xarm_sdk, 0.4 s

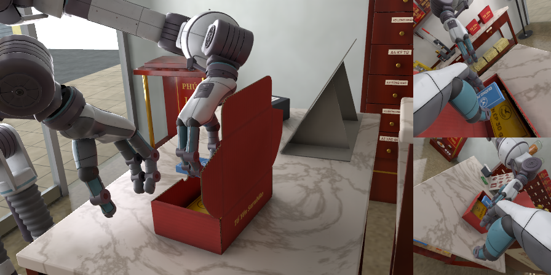R 637 -250 161, 26 -4 -97, 14 99 0, 60, tips 21 18 153, 30 98 155, 6 98 154. L 687 -47 134, 9 -4 -99, 12 99 -3, 53, tips 22 -19 153, 30 -93 155, 6 -93 154. Base. Camera 1013 -736 482, -39 85 -36, 92 40 -6
right.set_servo_cartesian([636.5, -250.3, 161.2, -179.7, 15.0, 172.3])
right.set_gripper_position(426)
right.move_thumb(21.2, 17.9, 153.0)
right.move_index(29.7, 97.8, 154.7)
right.move_middle(5.9, 98.2, 154.4)
left.set_servo_cartesian([687.0, -47.1, 134.4, -178.1, 5.5, 173.1])
left.set_gripper_position(380)
left.move_thumb(21.6, -19.5, 152.9)
left.move_index(29.9, -92.9, 154.5)
left.move_middle(5.8, -93.3, 154.2)
base.move(0.0, 0.0, 0.0)

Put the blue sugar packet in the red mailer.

right.set_servo_cartesian([635.9, -249.4, 161.3, -179.8, 14.9, 172.3])
right.move_thumb(21.3, 17.7, 153.0)
right.move_index(29.7, 97.5, 154.7)
right.move_middle(5.9, 98.3, 154.3)
left.set_servo_cartesian([689.2, -53.5, 121.6, -177.7, 5.9, 173.1])
left.set_gripper_position(277)
left.move_thumb(22.4, -31.8, 151.2)
left.move_index(29.8, -84.9, 153.4)
left.move_middle(5.8, -88.7, 153.2)
